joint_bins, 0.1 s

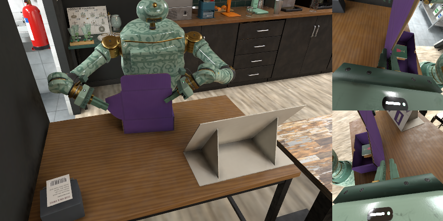R joints 71 45 -26 79 145 -115 -22, 596 -259 182, 8 81 -57, 100 -7 4, 12. L joints 82 27 -51 87 129 -87 -19, 578 16 183, -5 -82 -57, -100 7 -2, 7. Torso joints 192. Base. Camera 1506 -112 739, -83 11 -55, 14 99 -1

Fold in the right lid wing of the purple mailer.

118 134 134 145 120 141 134 54 128 128 128 128 128 128 128 0 128 128 128 128
